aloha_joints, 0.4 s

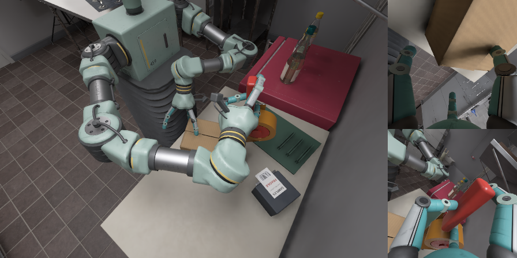R joints 97 36 -97 63 -29 98 142, 543 -87 393, -31 95 -9, 94 32 14, 67, tips 0 4 129, 49 33 146, -49 36 147. L joints 76 3 -87 126 -155 102 79, 328 -142 126, 20 -42 -89, 96 -11 27, 142, tips 0 83 146, 71 -41 147, -71 -41 146. Torso joints 407. Base. Camera 661 -438 754, -37 41 -83, 79 61 -6
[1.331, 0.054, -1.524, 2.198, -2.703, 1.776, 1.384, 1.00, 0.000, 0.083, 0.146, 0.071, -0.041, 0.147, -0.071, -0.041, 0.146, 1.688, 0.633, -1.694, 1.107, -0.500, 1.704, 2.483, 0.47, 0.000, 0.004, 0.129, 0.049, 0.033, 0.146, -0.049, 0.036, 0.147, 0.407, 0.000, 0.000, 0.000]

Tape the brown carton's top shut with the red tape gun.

[1.309, 0.060, -1.511, 2.158, -2.640, 1.757, 1.349, 0.94, 0.000, 0.068, 0.151, 0.071, -0.041, 0.147, -0.071, -0.041, 0.146, 1.691, 0.648, -1.691, 1.128, -0.498, 1.695, 2.482, 0.37, 0.000, 0.018, 0.113, 0.044, 0.018, 0.146, -0.041, 0.018, 0.148, 0.406, 0.000, 0.000, 0.000]
